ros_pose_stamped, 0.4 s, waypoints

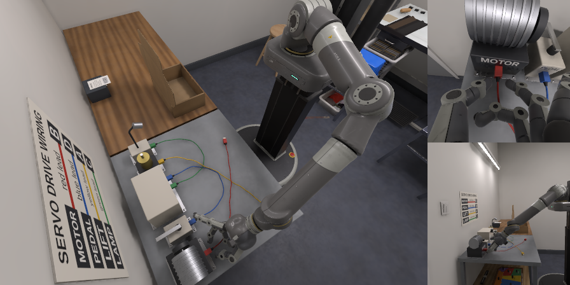R 740 349 848, 69 -18 -70, -10 -98 15, 28, tips 0 -27 176, 30 125 157, 0 24 178, -30 -25 119. Camera 800 399 1669, -33 -42 -84, -80 61 1
pose: {position: {x: 0.7398, y: 0.3490, z: 0.8476}, orientation: {x: 0.922, y: -0.020, z: 0.376, w: 0.088}}
gripper: {position: 0.0278}
thumb: {thumb_x: 0.0000, thumb_y: -0.0269, thumb_z: 0.1762}
index: {index_x: 0.0303, index_y: 0.1252, index_z: 0.1566}
middle: {middle_x: 0.0000, middle_y: 0.0241, middle_z: 0.1780}
ring: {ring_x: -0.0303, ring_y: -0.0252, ring_z: 0.1193}

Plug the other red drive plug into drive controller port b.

pose: {position: {x: 0.6961, y: 0.3319, z: 0.8804}, orientation: {x: 0.919, y: -0.072, z: 0.374, w: 0.105}}
gripper: {position: 0.0281}
thumb: {thumb_x: 0.0000, thumb_y: -0.0270, thumb_z: 0.1761}
index: {index_x: 0.0303, index_y: 0.1276, index_z: 0.1538}
middle: {middle_x: 0.0000, middle_y: 0.0246, middle_z: 0.1782}
ring: {ring_x: -0.0303, ring_y: -0.0252, ring_z: 0.1191}
